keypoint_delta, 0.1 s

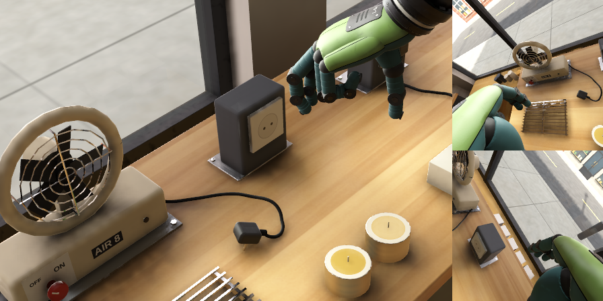R 176 499 1084, 0 100 0, -96 0 29, 96, tips 15 -12 123, 21 106 124, 4 106 125, -13 107 122, -28 104 102. L 103 467 648, 0 100 0, 96 0 -29, 84, tips 15 4 124, 24 -93 126, 6 -97 125, -10 -40 66, -22 -39 60. Camera 1771, -5 63 78, 100 8 0

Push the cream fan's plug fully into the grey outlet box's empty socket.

R500500500 L490542496485501504516501495t500492500i500507500m500508500r500500500l500500500
